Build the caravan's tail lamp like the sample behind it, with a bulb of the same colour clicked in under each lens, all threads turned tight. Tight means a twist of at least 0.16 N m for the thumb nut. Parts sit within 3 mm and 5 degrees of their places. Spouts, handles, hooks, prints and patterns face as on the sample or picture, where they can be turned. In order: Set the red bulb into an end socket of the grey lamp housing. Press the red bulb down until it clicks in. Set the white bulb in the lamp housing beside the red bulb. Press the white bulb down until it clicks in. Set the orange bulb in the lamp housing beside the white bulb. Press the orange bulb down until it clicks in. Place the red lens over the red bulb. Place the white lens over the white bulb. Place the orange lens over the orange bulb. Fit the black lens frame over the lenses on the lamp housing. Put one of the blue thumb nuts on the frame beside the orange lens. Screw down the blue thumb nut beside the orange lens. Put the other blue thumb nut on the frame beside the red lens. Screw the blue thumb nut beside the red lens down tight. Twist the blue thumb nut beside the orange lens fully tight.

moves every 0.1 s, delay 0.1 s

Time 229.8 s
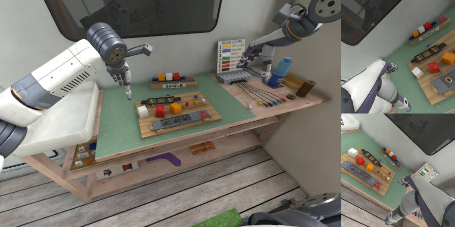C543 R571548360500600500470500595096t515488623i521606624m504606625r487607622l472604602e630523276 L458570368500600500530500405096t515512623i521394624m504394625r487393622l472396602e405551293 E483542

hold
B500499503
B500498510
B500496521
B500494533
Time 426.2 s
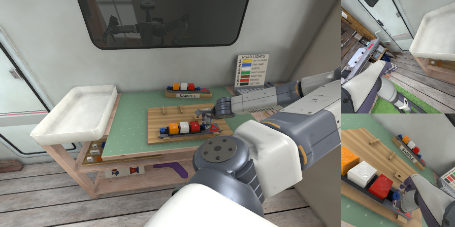C539 R548622381500600501487499599009t515530625i515564625m507545570r490541562l479541556e601526310 L378571304500600500585500448096t515512623i521394624m504394625r487393622l472396602e387553214 E441539

Rt502496499i500505500
Rt500496500
Rt494498500i505502500
Rt487502500i511498500
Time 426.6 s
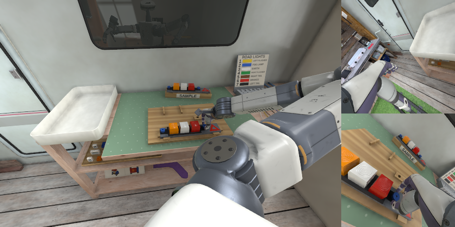C539 R548622381500600501487499599015t516526624i515568625m507545570r490541562l479541556e601526310 L378571304500600500585500448096t515512623i521394624m504394625r487393622l472396602e387553214 E441539

Rt485506500i514494500
Rt489508500i510493500
Rt497509500i503492499
Rt505510499i497491498
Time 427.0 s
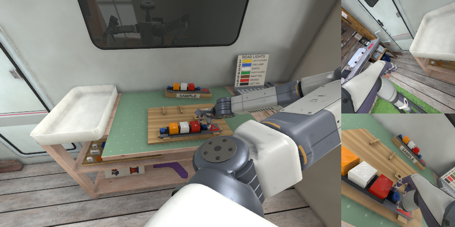C539 R548622381500600501487499599006t500532624i530562626m507545570r490541562l479541556e601526310 L378571304500600500585500448096t515512623i521394624m504394625r487393622l472396602e387553214 E441539

Rt508510499i494490498
Rt509506499i495493498
hold
Rt509506499i495494497
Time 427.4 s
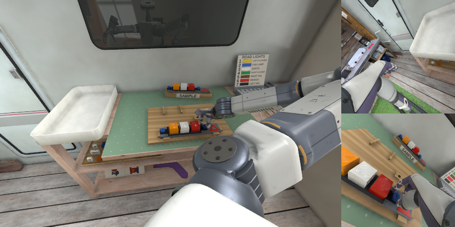C539 R548622381500600501487499599002t502535624i527559626m507545570r490541562l479541556e601526310 L378571304500600500585500448096t515512623i521394624m504394625r487393622l472396602e387553214 E441539

Rt510506498i495494497
Rt511506498i494494497
Rt512507497i494493497
Rt512508497i494492497
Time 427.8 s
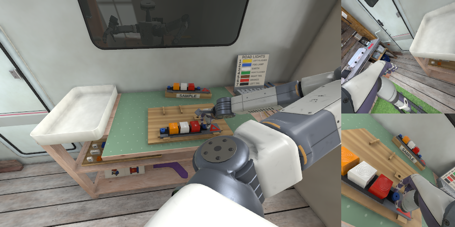C539 R548622381500600501487499599007t507532624i523563625m507545570r490541562l479541556e601526310 L378571304500600500585500448096t515512623i521394624m504394625r487393622l472396602e387553214 E441539

Ri495491497
R499500499t508511497
Rt503500500i498501500
Rt502497500i499504500
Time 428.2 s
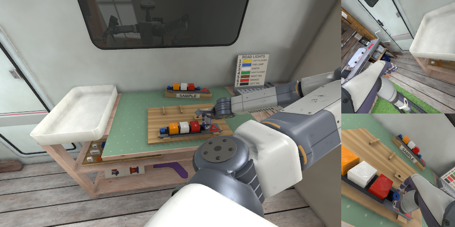C539 R548622381500600501487499599010t515530624i515564625m507545570r490541562l479541556e601526310 L378571304500600500585500448096t515512623i521394624m504394625r487393622l472396602e387553214 E441539

Rt502496500i500504500
Rt498497500i503503500
Rt490500500i509500500
Rt485505500i514495500
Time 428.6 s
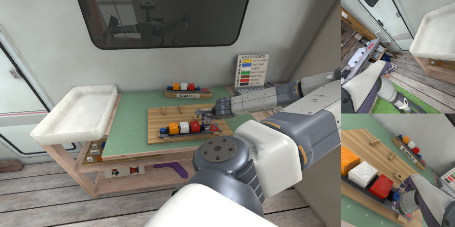C539 R548622381500600501487499599015t516526624i516568625m507545570r490541562l479541556e601526310 L378571304500600500585500448096t515512623i521394624m504394625r487393622l472396602e387553214 E441539

Rt486508500i513493500
Rt493508500i506492500
Rt502509499i499491498
Rt508510499i494490498
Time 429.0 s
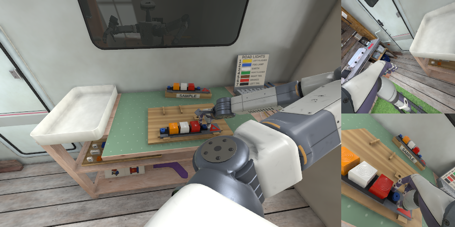C539 R548622381500600501487499599006t499532624i531562625m507545570r490541562l479541556e601526310 L378571304500600500585500448096t515512623i521394624m504394625r487393622l472396602e387553214 E441539

Rt509507500
Ri495494498
Rt509505499
Rt510505498i495494497
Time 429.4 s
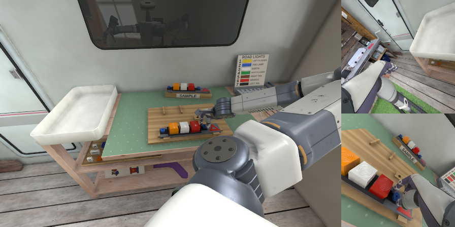C539 R548622381500600501487499599001t502535625i527559625m507545570r490541562l479541556e601526310 L378571304500600500585500448096t515512623i521394624m504394625r487393622l472396602e387553214 E441539

Rt511505498i494494497
Rt511506498i493494497
Rt511508497i493493497
Rt511509497
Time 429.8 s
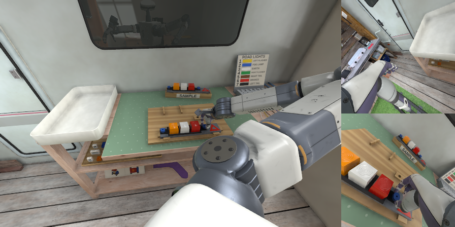C539 R548622381500600501487499599007t507531624i521563625m507545570r490541562l479541556e601526310 L378571304500600500585500448096t515512623i521394624m504394625r487393622l472396602e387553214 E441539

Rt511510497i497491497
Rt507510498i499491498
Rt506506499i499495499
Rt505499500i499502500
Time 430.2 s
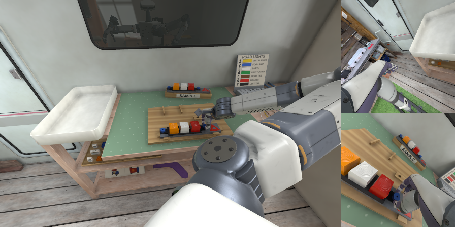C539 R548622381500600501487499599009t511530624i516564625m507545570r490541562l479541556e601526310 L378571304500600500585500448096t515512623i521394624m504394625r487393622l472396602e387553214 E441539

Rt506496500i499505500
Rt504496500
hold
Rt499499500
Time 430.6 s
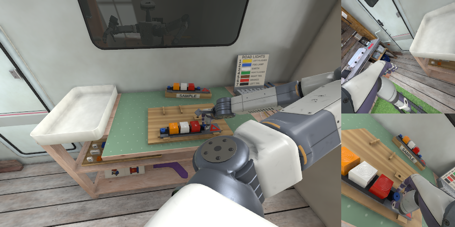C539 R548622381500600501487499599015t516526624i515569626m507545570r490541562l479541556e601526310 L378571304500600500585500448096t515512623i521394624m504394625r487393622l472396602e387553214 E441539

hold
Rt501500500
Rt500499500m500499503r500500502l500499501
Rt499499500m499499504r500499503l500500502
Rt499498500i500501500r500499503l500500502
R500498500500498500500t499495500i500504500l500500501
R500495500500496500500m500500501
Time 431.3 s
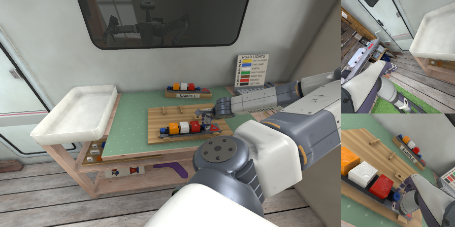C539 R548622381500600501487499599018t515524624i515570626m506544573r490540565l478540558e601526310 L378571304500600500585500448096t515512623i521394624m504394625r487393622l472396602e387553214 E441539

R501491500500494500500t500497500l501499501
R500489500500493500500
R500489501499492500500
R500491501499492500500
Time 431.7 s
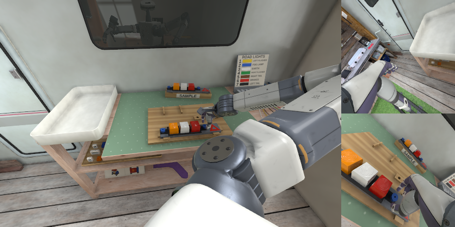C539 R548619381500600501479499598023t515521624i515573626m506544574r490540566l479539559e599521309 L378571304500600500585500448096t515512623i521394624m504394625r487393622l472396602e387553214 E441539

R500495501499494500500
R500498500
hold
hold
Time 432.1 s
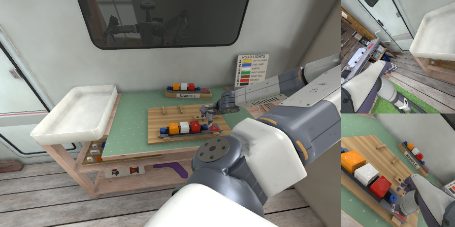C539 R548617381500600500472500596023t515521624i515573626m506544574r490540566l479539559e596515310 L378571304500600500585500448096t515512623i521394624m504394625r487393622l472396602e388553214 E441539

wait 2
Rt500496501i500506501m500500505
Rt500486502i502515502m499506525
Rt500475500i505524500m498531545
Rt500473498i504523498m499557542
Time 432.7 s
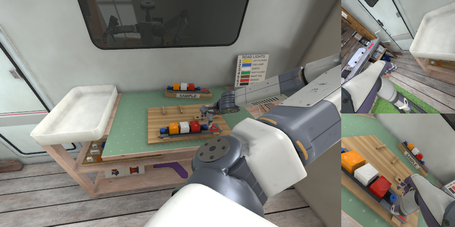C539 R548617381500600500473500596039t515511626i516585627m505545592r490540566l479539559e596515310 L378571304500600500585500448096t515512623i521394624m504394625r487393622l472396602e387553214 E441539

Rt500481497i503515497m501555523
Ri505508498m502530504
Ri504503499m502512499
hold
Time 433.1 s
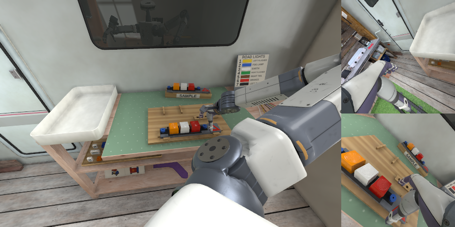C539 R548617381500600500473500596096t515488623i522603625m506603625r490540566l479539559e596515310 L378571304500600500585500448096t515512623i521394624m504394625r487393622l472396602e387553214 E441539

Rt500506501i501494500m500491500
R500502500t500512501i500489500m500487500
R500505500t500515501i500489500m500487500
R500509500t500513500i500490499m500487500
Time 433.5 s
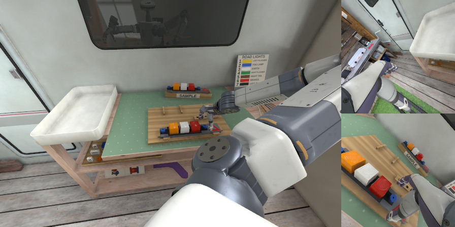C539 R548618381500600500473500596082t515497624i523594626m506595625r490540566l479539559e596516310 L378571304500600500585500448096t515512623i521394624m504394625r487393622l472396602e387553214 E441539

R500512500t500512500i500488500m500487501
R500511500t500513500i500488500m500488500
R500508500t500512500i500487500m500489500
R500505500t500510500i500495500m500495500
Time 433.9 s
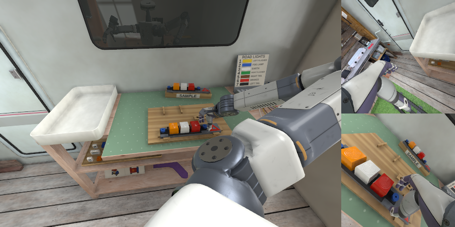C539 R548621381500600500473500596051t515513624i524580625m506579625r490540566l479539559e598520311 L378571304500600500585500448096t515512623i521394624m504394625r487393622l472396602e387553214 E441539

Rt500502500i500495500m500496500
Rt500502500m500498500
hold
Rt500507499i500496499m500496499r500500498l500500498
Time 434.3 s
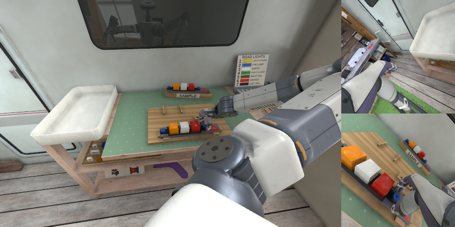C539 R548622381500600500473500596040t515519624i524573625m506574625r490540566l479539559e598521311 L378571304500600500585500448096t515512623i521394624m504394625r487393622l472396602e387553214 E441539

Rt500502500i500499500m500499500r501500500l500499500
Rm500499500r500500501l500500501
Rt500510501i500490501m500489501
Rt500511500i500489500
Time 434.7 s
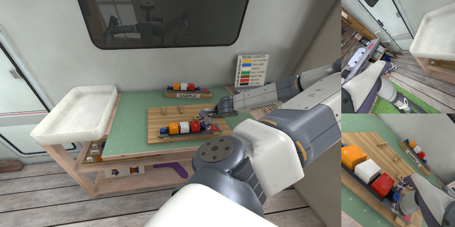C539 R548622381500600500473500596034t515522624i524572625m506571625r490540566l479539559e598521311 L378571304500600500585500448096t515512623i521394624m504394625r487393622l472396602e387553214 E441539

Rt500506500i500494500m500495500
Rt501511496i499495498m500496497r500500498l500500499
Rt503527490i498489496m499489494r500500497l500500497
R500500500t505538481i497482492m499482490r500500497l501500497
R500499499500502500500t504534484i498483493m499483492r500500497
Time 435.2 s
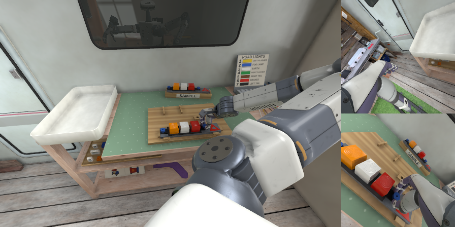C539 R548623381500600500473500596017t515531624i523563625m506563625r490540565l478539559e598521311 L378571304500600500585500448096t515512623i521394624m504394625r487393622l472396602e387553214 E441539

R500499499500505500500t502526489i498486495m499487494r500500497l501501497
R500499499500508500500t502526490r500500497
R500499500500509500500r500500497l500500498
R500499500500509500500r500501497l500500498
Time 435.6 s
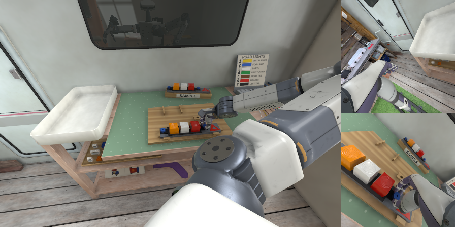C539 R548623380500600500478500598015t514532624i524562625m505563624r490540561l479540555e599523310 L378571304500600500585500448096t515512623i521394624m504394625r487393622l472396602e387553214 E441539

R500499500500509500500
R500499500500509500500t505527489r500501498l500501498
R501499500500509500500t506531487i498485495m500485494r500501498
R501499500500509499500t508534484i497483493m500483492
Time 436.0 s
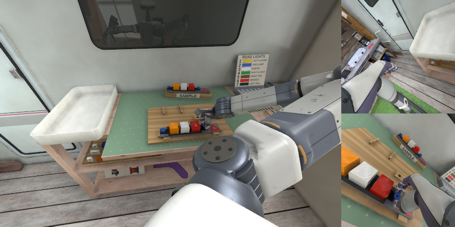C539 R548623380500600500490500599015t512532624i523561625m505563624r490541558l479540553e601526310 L378571304500600500585500448096t515512623i521394624m504394625r487393622l472396602e387553214 E441539

R501499500500510499500t509537481i497482492m500481491r499501499l500501499
R500500500500510500500r499501499e503510502
R500500500501509500500
R500499500500509500500m498480490r500501499
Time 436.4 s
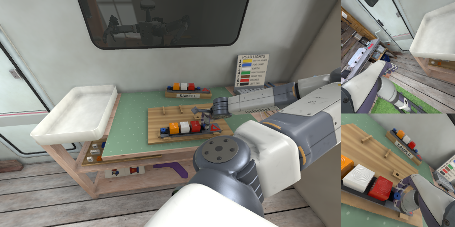C539 R548623380500600500502500600014t512532623i524561624m507563625r490542556l478542551e601529311 L378571304500600500585500448096t515512623i521394624m504394625r487393622l472396602e388553214 E441539

R500499500500509500500
R501499500500509500500t511536482i496483493
R501499500500509500500
R501499500500509500500
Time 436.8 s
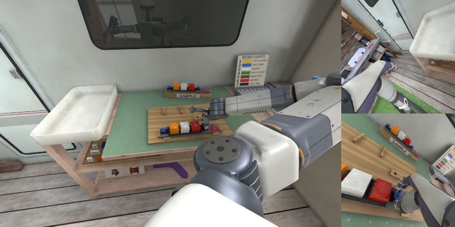C539 R548623380500600500513500599014t511533623i525560624m507563625r490543556l478542551e602531312 L378572304500600500585500448096t515512623i521394624m504394625r487393622l472396602e388553214 E441539

R500499500500510500500t512535483m499481491
R500499500500510500500
R500499500500509500500
R500499500500509500500
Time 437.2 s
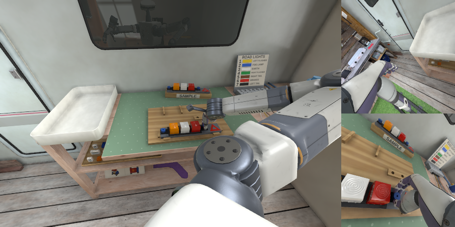C539 R548623381500600501526500597015t512532624i525561625m508563625r490543556l478542551e601533314 L378572304500600500585500448096t515512623i521394624m504394625r487393622l472396602e387553214 E441539

R500500500500509500500t512534484i496484493
R500500500500508500500
R500499500500506500500
R500499499500505500500
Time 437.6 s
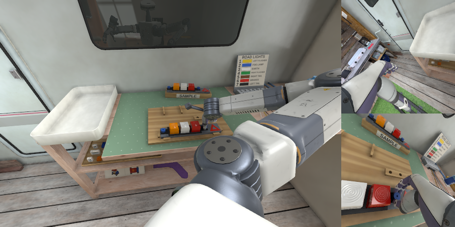C539 R548623381500600501536499593015t512532624i524561625m508563625r490543556l478542551e600534317 L378572304500600500585500448096t515512623i521394624m504394625r487393622l472396602e387553214 E441539

R500499500500504500500
R500500500500503500500t513535483i497483493
R500499500500503500500
R500499500500504500500
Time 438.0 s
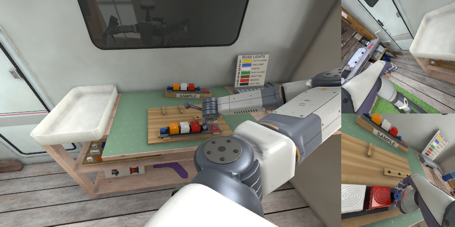C539 R548623381500600501540499592015t513532624i524561625m508563625r490543556l478542551e600535318 L378572304500600500585500448096t515512623i521394624m504394625r487393622l472396602e387553214 E441539

R500499500499504500500
R500500500500504500500
R500499500500503500500
R500499500500503500500
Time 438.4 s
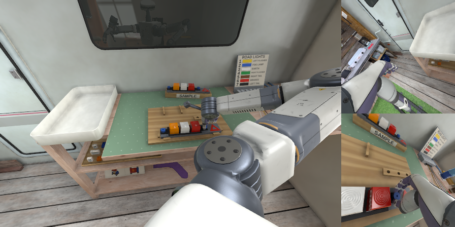C539 R548623381500600500544500590015t513532624i524561625m508563625r490543556l478542551e600535319 L378572304500600500585500448096t515512623i521394624m504394625r487393622l472396602e387553214 E441539

R500499500500504500500
Rt514535483
hold
hold
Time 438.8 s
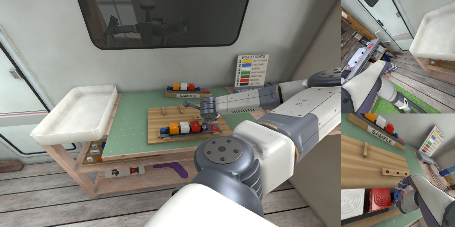C539 R548623380500600501547500588015t513532624i524561625m508563625r490543556l478542551e599536319 L378572304500600500585500448096t515512623i521394624m504394625r487393622l472396602e387553214 E441539

hold
Rt513533484
Rt507517495i498492498m498491497
Rt500499500i500501500m500501500
Rt500498500i500502500m500502500
R500499500t501496500i500504500m501504500
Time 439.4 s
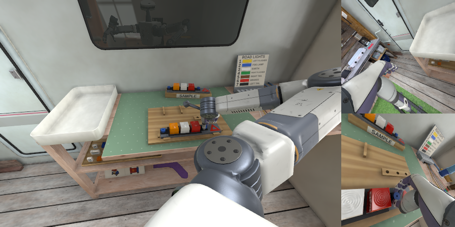C539 R548623381500600501547499588017t514531624i525562625m507564625r490543556l478542551e599536319 L378572304500600500585500448096t515512623i521394624m504394625r487393622l472396602e387553214 E441539

Rt502489500i500511500m500510500r500499502l500499502
Ri499512500m499510500r500499504l501498503
R500498500t500494500i499506500m499504500r500497505l501498505
R500495500t500499500r500499506
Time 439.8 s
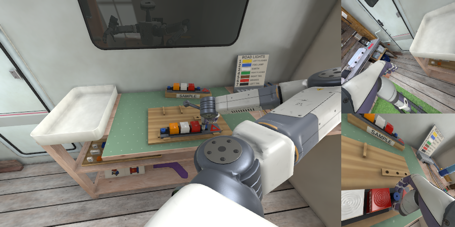C539 R548622381500600501548499588036t515521624i525572625m508574625r490542558l478541553e599536320 L378572304500600500585500448096t515512623i521394624m504394625r487393622l472396602e387553214 E441539

R499490499m499498500
R498485499500499500500r500501503l500500502
R494480499500497500500r500500502
R491478499500495500500r500500502l500500502e503499493
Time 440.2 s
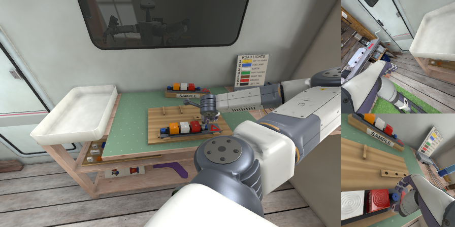C539 R547619380500600501548500588038t515520624i524573625m506573625r490541564l479539557e600535318 L378572304500600500585500448096t515512623i521394624m504394625r487393622l472396602e387553214 E441539

R484478498499492500500
R478479497499489500500
R472481497500486500500l501500501
R467484496500484500500
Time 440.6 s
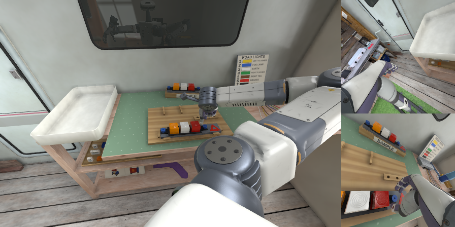C539 R542611380500600500539500592038t515520624i524573625m506573625r490541566l478539559e600534317 L378572304500600500585500448096t515512623i521394624m504394625r487393622l472396602e387553214 E441539

R463489495500482500500
R461492495500481500500
R460496495500480500500
R459498495500480500500
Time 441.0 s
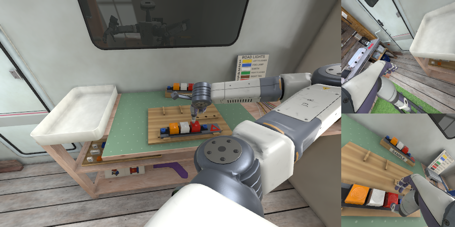C539 R529606378500600500517500598038t515520624i524573625m506573625r490541566l479539559e598535321 L378572304500600500585500448096t515512623i521394624m504394625r487393622l472396602e387553214 E441539

R460501495500480500500
R460502495500480501500e489511520
R460505495500480501500
R459508495500480501500
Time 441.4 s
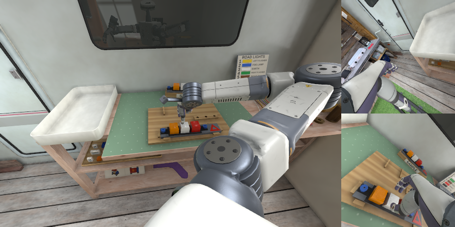C539 R513606376501600500491500600038t515520624i524573625m506573625r490541566l479539559e594538329 L378572304500600500585500448096t515512623i521394624m504394625r487393622l472396602e387553214 E441539

R461513495500481500500
R463518495500482500500
R469523496500485500500
R477526497500488500500
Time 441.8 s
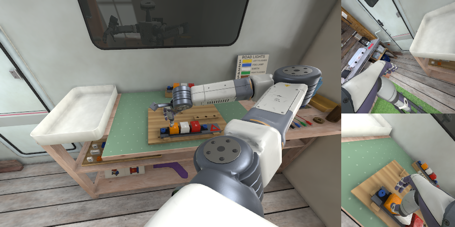C539 R500609374500600500468500595038t515520624i524573625m506573625r490541566l479539559e587542338 L378572304500600500585500448096t515512623i521394624m504394625r487393622l472396602e387553214 E441539

R486525498500493500500
R492521499500496501500
R497516499
R499511500
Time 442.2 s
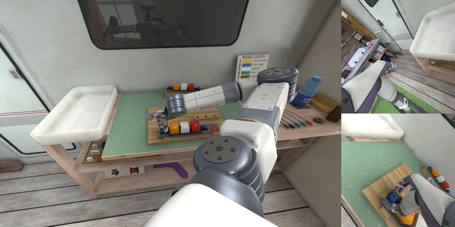C539 R491619373500600500455500589038t515520624i524573625m506573625r490541566l479539559e582545344 L378572304500600500585500448096t515512623i521394624m504394625r487393622l472396602e387553214 E441539

R500507499500500500500
R500504500
hold
hold
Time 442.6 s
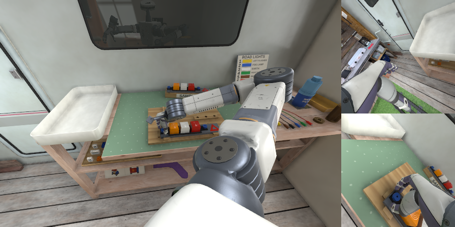C539 R491623373500600500454500589038t515520624i524573625m506573625r490541566l479539559e581545345 L378572304500600500585500448096t515512623i521394624m504394625r487393622l472396602e387553214 E441539

hold
Rt500512500i500489500m500488500
hold
Rt500511500i500489500m500489500
Rt500499500i500495500m500499499
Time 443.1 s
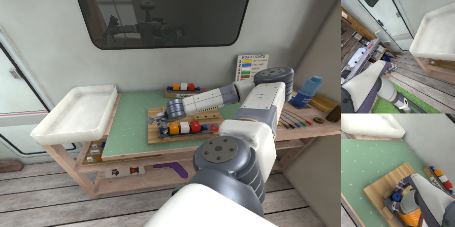C539 R491623373500600500454500589026t515526624i524567625m506567626r490541566l479539559e581545345 L378572304500600500585500448096t515512623i521394624m504394625r487393622l472396602e387553214 E441539

Rt501507498i499498499m500495498
Rt502523491i498491496m499488494r500500498l500500498
Rt503530488i498488495m499485493r500500497
Rl501500497
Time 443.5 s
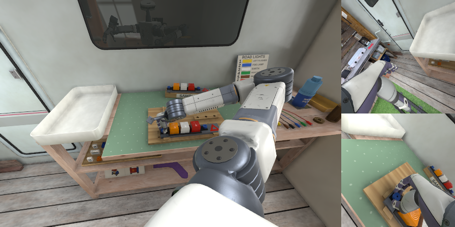C539 R491623373500600500454500589016t515531624i524561625m506563625r490541565l479539558e581545345 L378572304500600500585500448096t515512623i521394624m504394625r487393622l472396602e387553214 E441539

R500499501500501500500i498488496m500484493r500500497
R500499501500505500500r500500497l501500498
R500499501500508500500l500500498
R500499500500509500500r500500497l500500498
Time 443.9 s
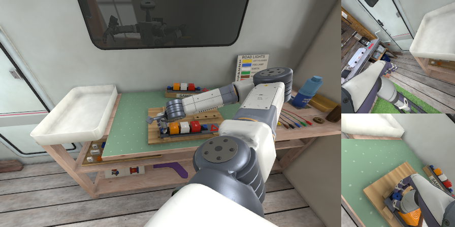C539 R491623373500600500457500591016t515531624i524561625m507563625r490541561l479539555e581546345 L378572304500600500585500448096t515512623i521394624m504394625r487393622l472396602e387553214 E441539

R501499501500509500500
R501499501500509500500r500501497l500501498
R501499500500509500500t503529488i498488496m499483492l500501498
R501500500500509500500t504533485i497486495m498481491r500501498
